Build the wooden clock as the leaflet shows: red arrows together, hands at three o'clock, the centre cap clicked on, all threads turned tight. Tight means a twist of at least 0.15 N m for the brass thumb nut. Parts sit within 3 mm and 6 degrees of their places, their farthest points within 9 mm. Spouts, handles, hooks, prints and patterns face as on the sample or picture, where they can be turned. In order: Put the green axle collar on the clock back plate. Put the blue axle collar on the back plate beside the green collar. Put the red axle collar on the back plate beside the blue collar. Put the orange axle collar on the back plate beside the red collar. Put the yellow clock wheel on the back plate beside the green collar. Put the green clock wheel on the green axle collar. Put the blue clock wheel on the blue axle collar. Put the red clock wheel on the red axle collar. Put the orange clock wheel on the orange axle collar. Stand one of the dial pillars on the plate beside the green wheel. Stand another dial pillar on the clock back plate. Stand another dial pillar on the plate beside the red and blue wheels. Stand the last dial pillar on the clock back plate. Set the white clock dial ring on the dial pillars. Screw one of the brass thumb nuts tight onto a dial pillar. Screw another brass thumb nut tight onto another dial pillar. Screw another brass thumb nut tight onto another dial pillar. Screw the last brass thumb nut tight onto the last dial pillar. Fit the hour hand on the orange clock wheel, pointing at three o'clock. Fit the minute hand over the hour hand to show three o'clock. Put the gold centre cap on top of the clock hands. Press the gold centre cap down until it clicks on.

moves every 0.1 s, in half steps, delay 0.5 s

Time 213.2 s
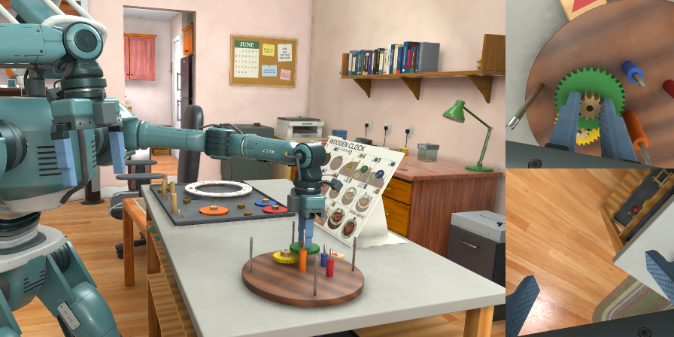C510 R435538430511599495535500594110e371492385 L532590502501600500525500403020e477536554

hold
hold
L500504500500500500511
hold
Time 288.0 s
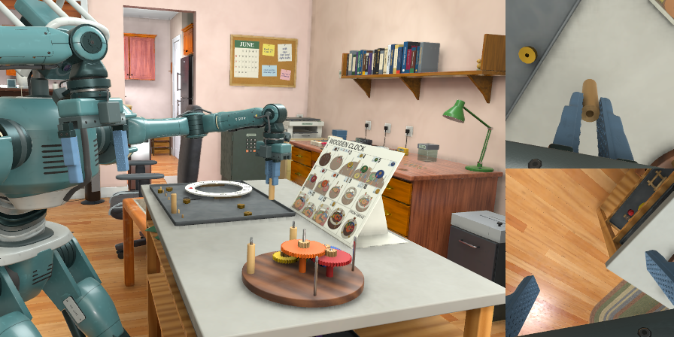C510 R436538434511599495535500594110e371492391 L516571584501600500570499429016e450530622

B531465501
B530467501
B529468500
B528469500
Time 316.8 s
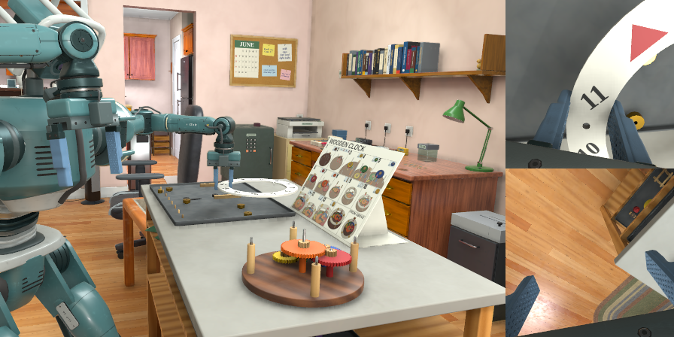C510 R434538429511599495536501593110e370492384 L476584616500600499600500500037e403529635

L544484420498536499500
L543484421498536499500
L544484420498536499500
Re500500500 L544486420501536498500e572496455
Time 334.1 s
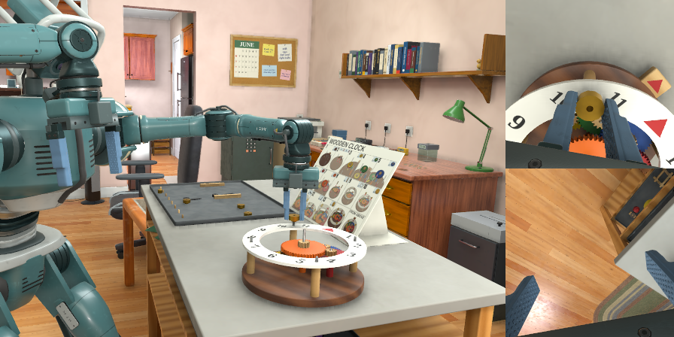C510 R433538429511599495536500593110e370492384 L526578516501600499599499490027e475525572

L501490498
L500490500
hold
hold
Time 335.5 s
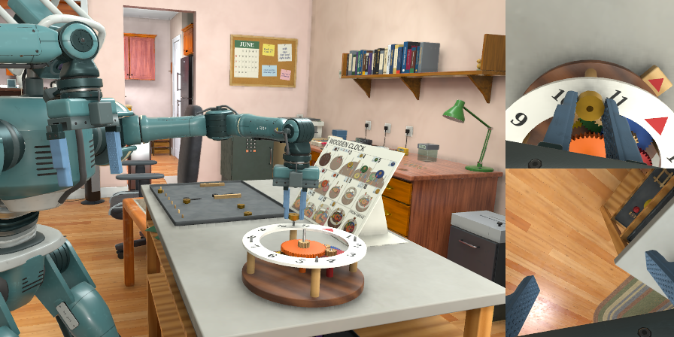C510 R434538429511599495536500593110e370492384 L526578516500600498599500489027e475524572

L500500500
hold
hold
hold
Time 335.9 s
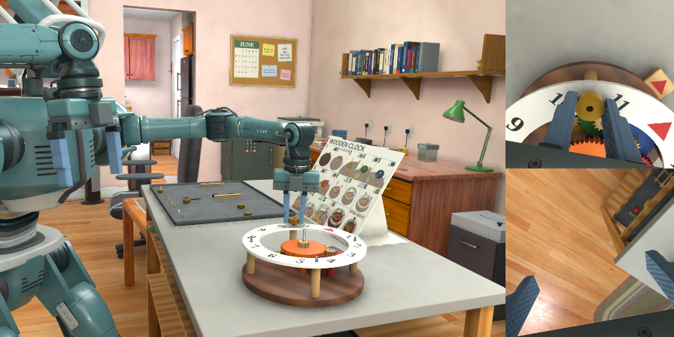C510 R434538429511599495536500593110e370492384 L526580516500600498599500489027e475526572

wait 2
L500500500500548500500
L500500500500594500500
L500500500500610500500
L500500500500612500500
L500500500500614500500
L500500500500612500500
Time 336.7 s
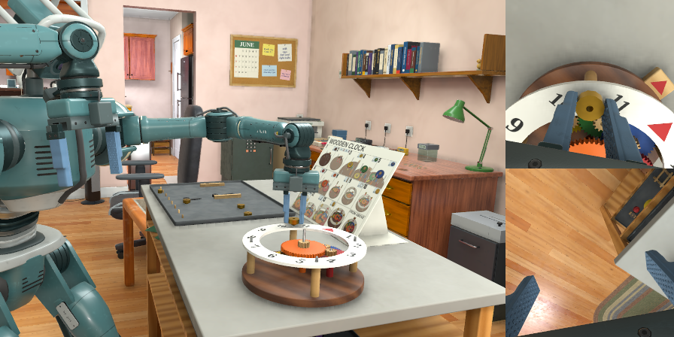C510 R434538429511599495536500593110e370492384 L526580516500600498599500490027e475526572

L500500500500614500500
L501500498500612500500
L501500498500614500500
L500500500500608500500
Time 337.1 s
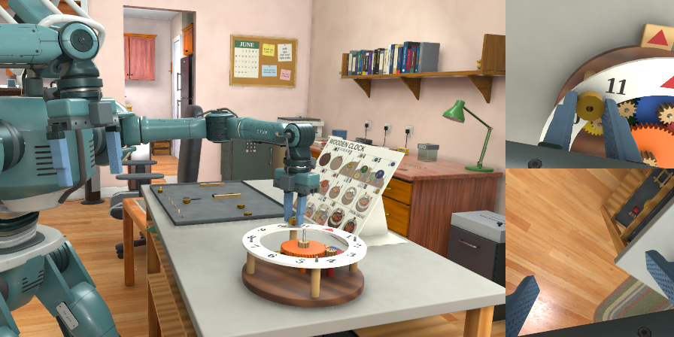C510 R434538429511599495536500593110e370492384 L526580516499600500563500423027e475526571

L500500500500582500500
L501500498500554500500
L501500498500540500500
L501500498500536500500
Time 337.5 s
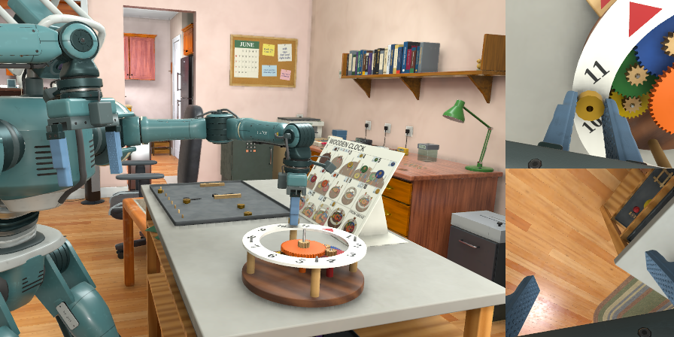C510 R434538429511599495536500593110e370492384 L526580516499600501483501401027e475527571

L501500498498536499500
L501500498498542499500
L501500498500570500500
L501500498500598500500
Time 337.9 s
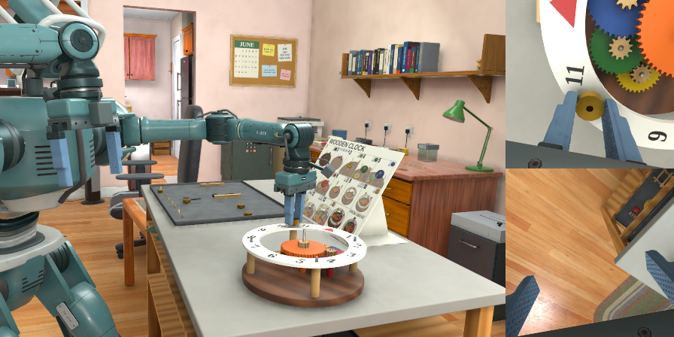C510 R434538429511599495536500593110e370492384 L526580516500600502428501430027e475527571

L501500498500610500500e499494502
L501500498500608500500
L501500498500582500500
L501500498499554502500
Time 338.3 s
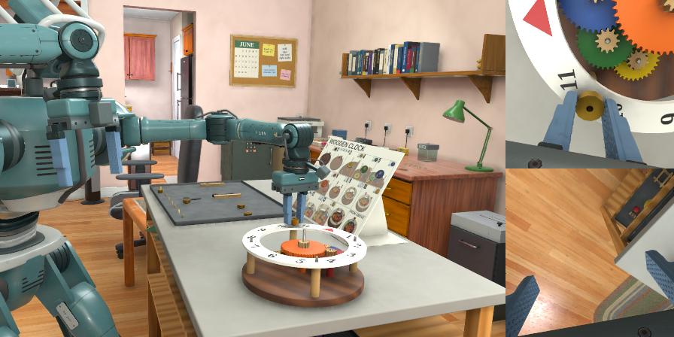C510 R434538429511599495536500593110e370492384 L526580516501600501411501454027e475528571

L501500498499540502500
L501500498500536500500
L501500498498536499500
L501500498498542499500
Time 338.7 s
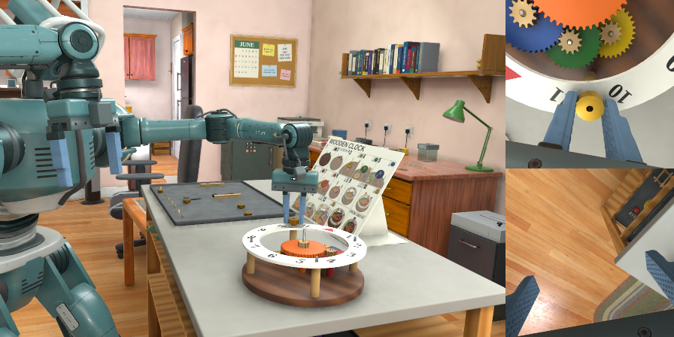C510 R434538429511599495536500593110e370493385 L526580516502600501404502529027e475527572

L501500498500568500500
L501500498500598500500
L501500498498612499500
L501500498500612500500
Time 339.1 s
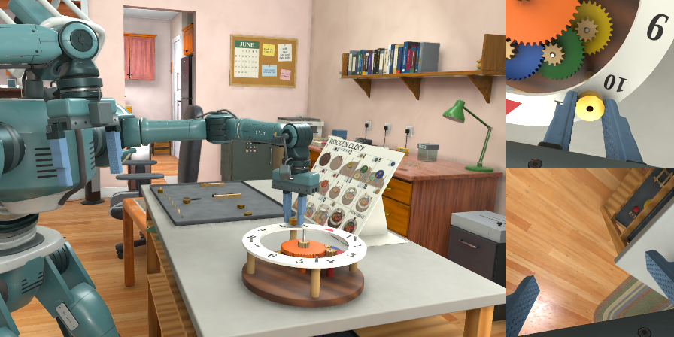C510 R434538429511599495536500593110e370493385 L526580516502600500421501561027e475527572

L501500498500612500500
L501500498500604500500
L501500498500566500500
L501500498500524500500
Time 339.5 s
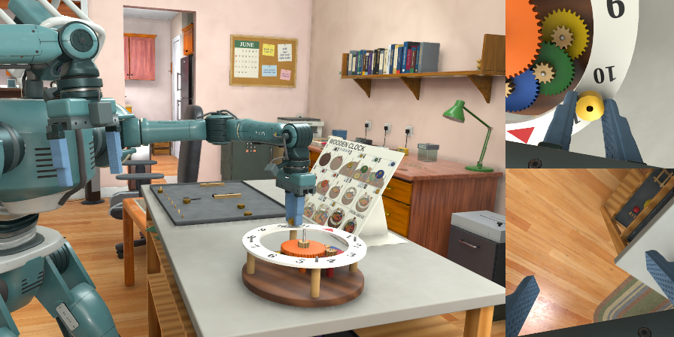C510 R434538429511599495536500593110e370493385 L526580516502600500462501592027e475528572

hold
hold
L501500498498500499510
L500500500498492499509
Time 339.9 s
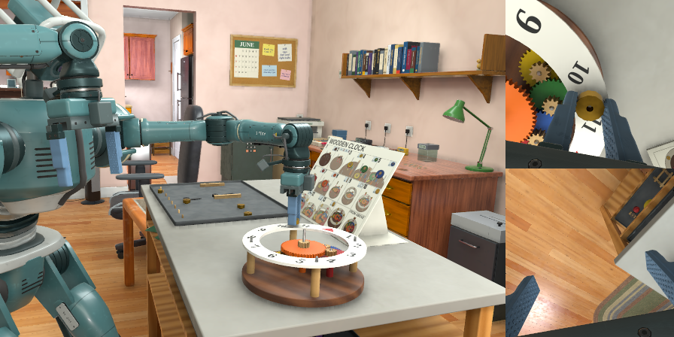C510 R434538429511599495536500593110e370493385 L526580516501600499542500591027e475529572

L500502500502450501500
L500502500503408503500
L498500499502390501500
L499500502500388500500
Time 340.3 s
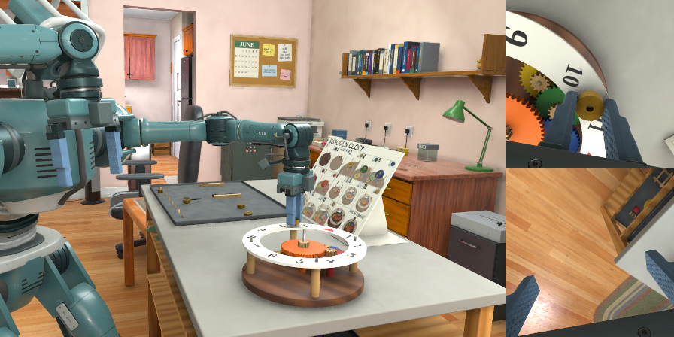C510 R434538429511599495536500593110e370493385 L526580516501600499552500586027e475529572

L500500503500388500500
L500500500500388500500
L500500500500386500500
L500500500500388500500
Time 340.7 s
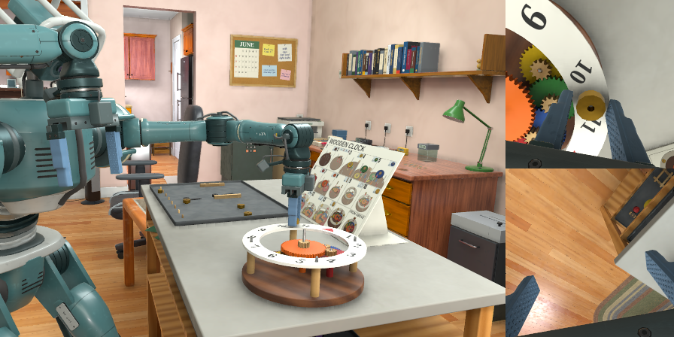C510 R434538429511599495536500593110e370493385 L526580516501600500518500598036e475529571

L500500500500386500500
L500500500500388500500e497494503
L500500500500390500500
L500500500500386500500
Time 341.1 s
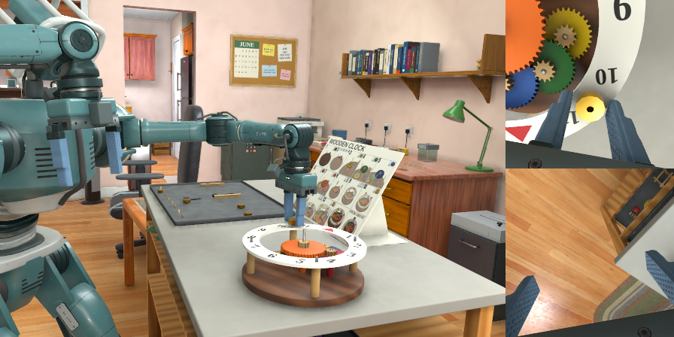C510 R434538429511599495536500593110e370493385 L526580516501600500438501578036e475529571

L500500500500386500500
L500500500500388500500
L500500500500388500500
L500500500500388500500
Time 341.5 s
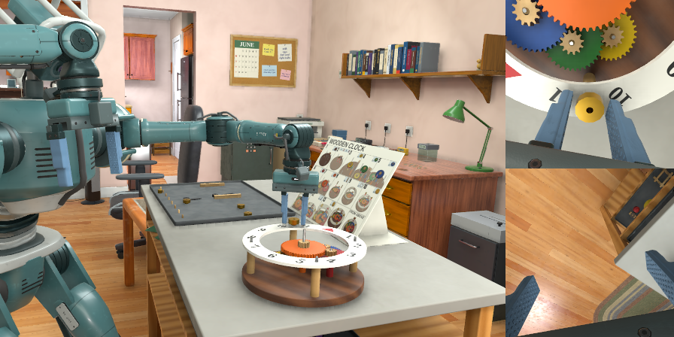C510 R434538429511599495536500593110e370493385 L526581516501600500400501505036e475529571

L500500500500388500500
L500500500500386500500e500492500
L500500500500388500500
L500500500500388500500
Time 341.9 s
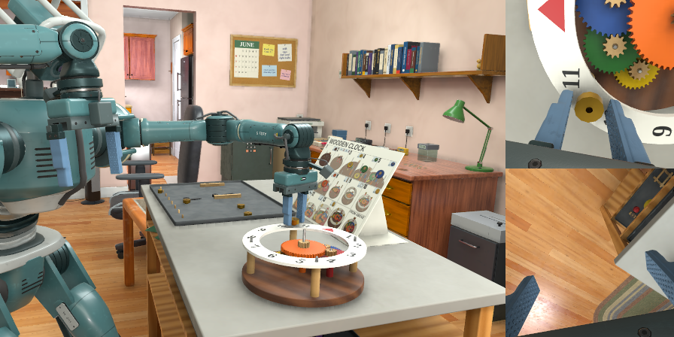C510 R434538429511599495536500593110e370493385 L526580516500600500431500427036e475528571

L500500500500386500500
L500500500502396501465
L500500500502436501500
L500500500500478500500
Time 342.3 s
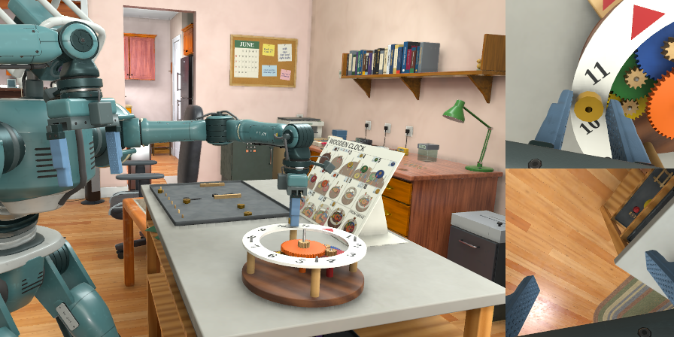C510 R434538429511599495536500593110e370493385 L526581516500600499510499400036e475528572

hold
hold
hold
L501500498500548500500
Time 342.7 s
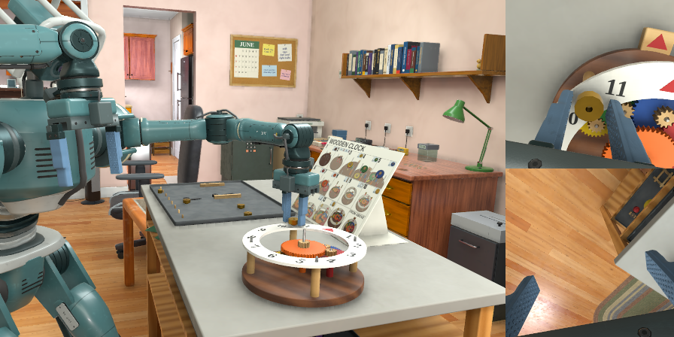C510 R434538429511599495536500593110e370493385 L526580516501600500580499441036e475527572

L501500498500596500500
L501500498498612499500
L501500498498612499500
L501500498500614500500
L501500498500614500500
